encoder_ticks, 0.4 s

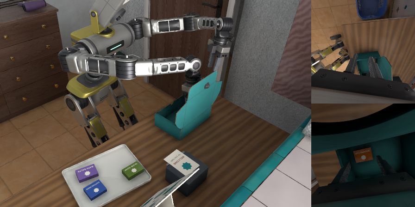R joints 100 -7 -103 56 -83 80 -114, 536 68 86, 18 -1 -98, -8 -100 0, 77. L joints 100 41 -78 72 -79 107 -82, 517 245 203, -3 -16 -99, 90 -44 4, 33. Torso joints 332. Base. Camera 1043 -920 928, -47 64 -61, 79 61 3
3187,1974,881,2680,1102,2962,749,77,3185,2514,1161,2863,1144,3261,1119,33,332,0,0,2048

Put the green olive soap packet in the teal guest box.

3248,2108,878,2855,1121,2975,829,77,3223,2397,1191,2596,1258,3252,1249,40,331,0,0,2048
